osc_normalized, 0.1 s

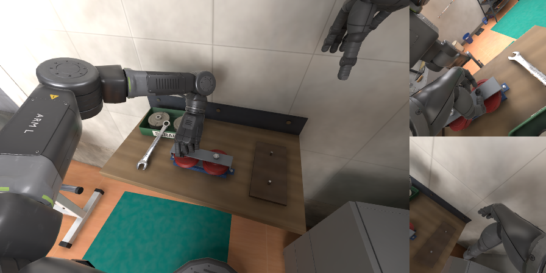R 472 -160 1264, 0 0 -100, 100 0 0, 96, tips 15 -12 123, 21 106 124, 4 106 125, -13 107 122, -28 104 102. L 428 156 947, 0 1 -100, 99 -11 0, 14, tips 18 -26 107, 17 -66 107, 6 -44 65, -10 -42 56, -22 -41 51. Base. Head 14 46. Camera 81 -3 1415, 66 18 -73, 24 -97 -2

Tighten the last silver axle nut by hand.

[0.001, 0.003, 0.000, 0.000, 0.000, 0.000, -1.00, 0.000, 0.000, 0.000, 0.000, 0.000, 0.000, 0.000, 0.000, 0.000, 0.000, 0.000, 0.000, 0.000, 0.000, 0.000, 0.007, 0.000, -0.002, -0.007, -0.006, 0.342, 0.68, 0.000, 0.000, 0.000, 0.000, 0.000, 0.000, 0.000, 0.000, 0.014, 0.001, -0.002, -0.008, 0.000, 0.000, 0.000, 0.000, 0.000, 0.000, 0.000, 0.000]
